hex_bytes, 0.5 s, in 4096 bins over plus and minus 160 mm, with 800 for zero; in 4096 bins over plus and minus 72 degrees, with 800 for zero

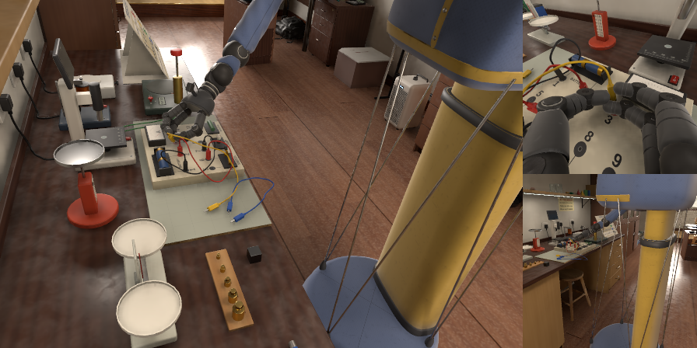R -213 603 978, -47 51 -72, -79 11 60, 0, tips 0 -12 160, 15 14 162, -15 0 157. Base. Camera 1431, 5 59 81, 100 -9 0

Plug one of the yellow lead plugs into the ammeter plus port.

7AB8187E8800800800FFF800800800800800800800800800800800800
